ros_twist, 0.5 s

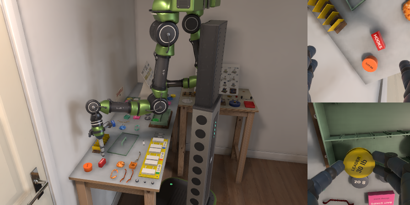R 316 -219 70, 0 1 -100, -27 96 1, 41, tips 0 -30 145, 12 28 147, -12 28 146. L 370 467 143, 30 -16 -94, -82 45 -34, 126, tips 0 75 145, 12 -74 147, -12 -74 147. Base. Camera -384 1289 893, 40 -81 -42, -90 -44 -1

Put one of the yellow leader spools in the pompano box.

right_twist: {linear: {x: -0.004, y: -0.002, z: -0.004}, angular: {x: 0.00, y: 0.01, z: -0.01}}
right_gripper: {position: 0.027}
right_thumb: {thumb_x: 0.000, thumb_y: 0.000, thumb_z: 0.000}
right_index: {index_x: 0.000, index_y: 0.000, index_z: 0.000}
right_middle: {middle_x: 0.000, middle_y: 0.000, middle_z: 0.000}
left_twist: {linear: {x: 0.001, y: 0.000, z: 0.000}, angular: {x: 0.00, y: 0.00, z: 0.00}}
left_gripper: {position: 0.126}
left_thumb: {thumb_x: 0.000, thumb_y: 0.000, thumb_z: 0.000}
left_index: {index_x: 0.000, index_y: 0.000, index_z: 0.000}
left_middle: {middle_x: 0.000, middle_y: 0.000, middle_z: 0.000}
cmd_vel: {linear: {x: 0.000, y: 0.000}, angular: {z: 0.000}}
